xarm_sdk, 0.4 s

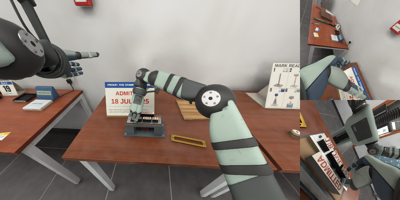R 470 29 112, 2 27 -96, -99 15 2, 14, tips 13 21 104, 13 58 105, 5 37 59, -8 34 52. L 478 161 380, 86 -46 -21, -34 -84 43, 81, tips 13 10 103, 18 -89 104, 3 -89 105, -11 -90 102. Base. Camera 140 -7 475, 79 -8 -61, -10 -100 0
right.set_servo_cartesian([469.7, 29.3, 112.1, 178.8, 15.5, -98.8])
right.set_gripper_position(143)
right.move_thumb(12.9, 21.1, 104.1)
right.move_index(13.1, 57.8, 105.3)
right.move_middle(5.4, 36.7, 58.9)
right.move_ring(-8.1, 33.9, 52.2)
left.set_servo_cartesian([477.6, 160.8, 380.4, 116.8, -61.5, 37.9])
left.set_gripper_position(850)
left.move_thumb(12.6, 10.3, 103.3)
left.move_index(17.7, -89.0, 104.3)
left.move_middle(3.4, -89.5, 105.3)
left.move_ring(-10.6, -90.1, 102.1)
base.move(0.0, 0.0, 0.0)

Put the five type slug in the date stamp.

right.set_servo_cartesian([475.6, 12.8, 134.0, 179.2, 15.5, -103.1])
right.set_gripper_position(142)
right.move_thumb(12.6, 20.8, 104.1)
right.move_index(13.0, 57.7, 105.3)
right.move_middle(5.4, 36.7, 60.9)
right.move_ring(-8.1, 33.9, 54.2)
left.set_servo_cartesian([477.6, 161.3, 380.3, 116.9, -61.5, 37.8])
